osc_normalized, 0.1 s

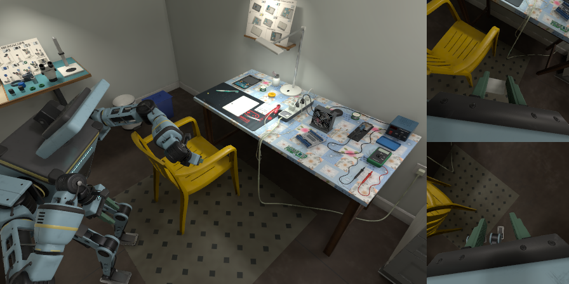R 403 -198 235, 35 7 -94, 19 -98 0, 50. L 649 164 193, 22 59 -78, 93 -37 -1, 37. Base. Camera 915 -627 1035, -16 73 -66, 98 17 -6

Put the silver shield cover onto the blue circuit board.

[0.000, 0.000, 0.000, 0.000, 0.000, 0.000, 0.08, 0.000, 0.000, 0.000, 0.000, 0.000, 0.000, 0.36, -0.135, 0.113, -0.016]
